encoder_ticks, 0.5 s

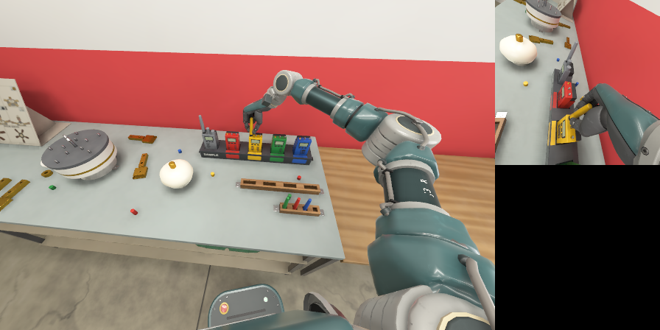R joints 85 40 -83 71 105 -60 -20, 656 -116 954, -12 9 -99, 66 75 -1, 1, tips 14 35 124, 16 58 125, 6 44 71, -10 40 63, -21 39 57. Torso joints 660. Base. Head -9 50. Camera 130 -16 1377, 63 -10 -77, -16 -99 0
3012,2500,1103,2857,3239,1367,1822,1,14,35,124,16,58,125,6,44,71,-10,40,63,-21,39,57,660,0,0,2048,1943,2618

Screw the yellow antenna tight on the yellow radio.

3078,2544,988,3084,2804,1403,2679,0,17,51,119,18,42,119,6,44,66,-10,41,58,-21,40,53,660,0,0,2048,1944,2618
